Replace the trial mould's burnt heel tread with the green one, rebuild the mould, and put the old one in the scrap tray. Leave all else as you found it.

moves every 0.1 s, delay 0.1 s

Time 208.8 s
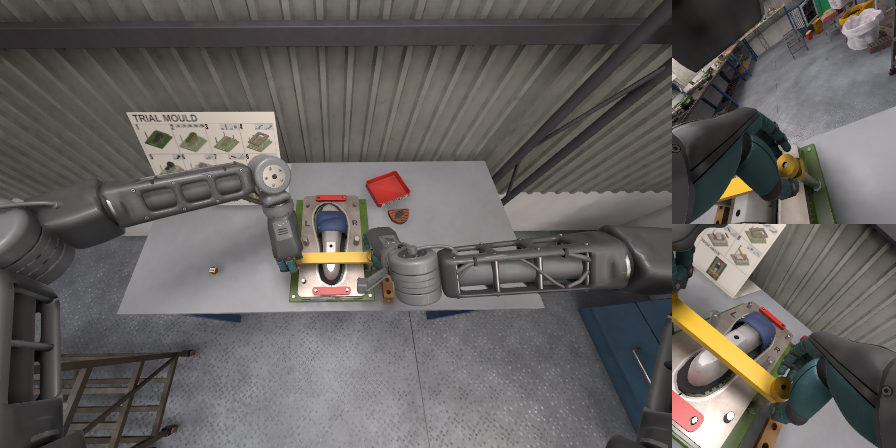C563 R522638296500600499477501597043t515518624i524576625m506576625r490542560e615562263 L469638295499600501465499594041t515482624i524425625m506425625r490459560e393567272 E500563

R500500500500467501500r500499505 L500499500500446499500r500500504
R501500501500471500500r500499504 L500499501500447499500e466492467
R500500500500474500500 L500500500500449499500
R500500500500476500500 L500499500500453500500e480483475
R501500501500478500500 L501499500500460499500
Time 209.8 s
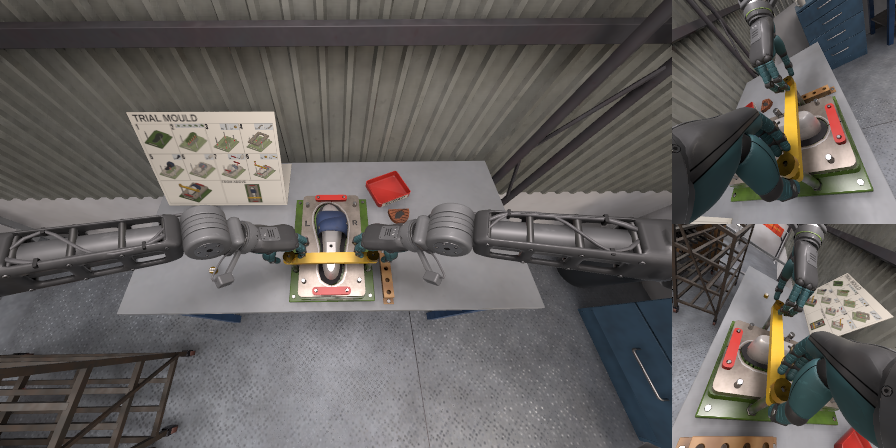C563 R522638296500600500405500531043t515518624i524576625m506576625r490540566e621556255 L469638294500600500408500461042t515482624i524425625m506425625r490459566e371557249 E500563

R500500499500467500500e498536507 L499500501500480500500
R501501500500460500500e490534513 L499501501500478500500e499503500
R500501501500454501500 L500500501500476500500e500510502
R500500501500449501500 L500500500500473500500
R500499500500447500500 L500499500500471500500
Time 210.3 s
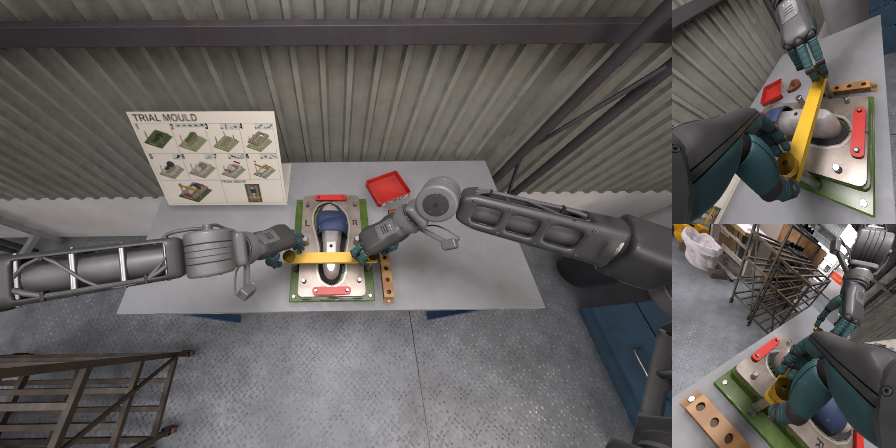C563 R522638296500600500407500464043t515518624i524576625m506576625r490540566e618572261 L469638294500600500431499428042t515482624i524425625m506425625r490459566e369563248 E500563

R500501500500446500500e461503529 L500500500500467500500e513503518
R500501501501446500500 L500500500500462500500
R500500501501446500500e460493523 L501500501500455500500
R500500500501446499500t500505500i500496500m501495500e460490520 L501501500500450500500t500495500i500505500m500505500
R501500501501447499500e463489516 L501500500500448501500
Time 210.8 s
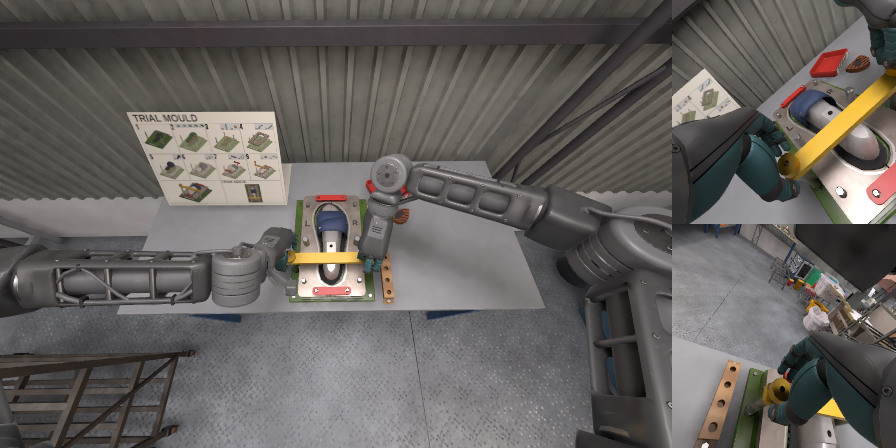C563 R522638296499600499481499402043t515518624i524576625m506576625r490540566e597573275 L469638295500600500492500400042t515482624i524425625m506425625r490459566e378567259 E500563

R501500501500452499500i500496500m500495500 L500500500500451501500i500505500m500505500
R501500500501462499500t500504500i500496500m500495500e480493507 L500501499499461501500t500496500i500505500m500505500e532510522
R500501499501474500500i500496500m500495500e487489504 L500501498499474501500i500505500m500505500e522502514
R500500500500487500500t500504500i500496500m500495500 L500500499500488501500t500496500i500505500m500505500
Rt500499500i500496500m500495500 L500500500t500496500i500501500m500505500
